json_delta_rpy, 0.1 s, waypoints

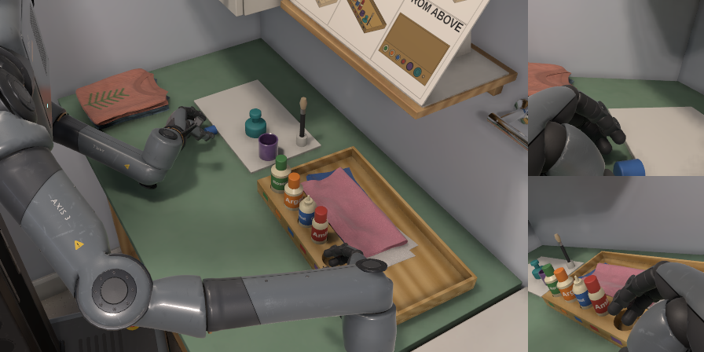R 527 -326 143, -42 67 -61, 85 52 0, 53, tips 17 12 124, 27 81 125, 6 81 125, -13 40 67. L 429 255 31, 69 31 -66, 25 -95 -19, 39, tips 17 -19 123, 26 -74 125, 6 -74 125, -13 -40 66. Camera 261 -930 991, 19 70 -69, 96 -27 -1

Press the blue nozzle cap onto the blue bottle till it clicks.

{"right": {"position": {"x": 0.4, "y": 0.2, "z": 0.3}, "rotation": {"roll": -0.3, "pitch": -0.4, "yaw": 0.1}, "thumb": {"thumb_x": -0.9, "thumb_y": 0.5, "thumb_z": 0.0}, "index": {"index_x": 0.1, "index_y": 0.2, "index_z": 0.0}, "middle": {"middle_x": 0.0, "middle_y": 0.1, "middle_z": 0.0}, "ring": {"ring_x": -0.1, "ring_y": 0.3, "ring_z": -0.8}}, "left": {"position": {"x": 5.8, "y": 2.6, "z": -5.1}, "rotation": {"roll": 0.0, "pitch": 0.2, "yaw": 0.1}, "grip": 0.41, "thumb": {"thumb_x": -0.2, "thumb_y": 0.4, "thumb_z": -0.1}, "index": {"index_x": -0.2, "index_y": -0.5, "index_z": -0.3}, "ring": {"ring_x": -0.2, "ring_y": 0.0, "ring_z": 0.1}}}
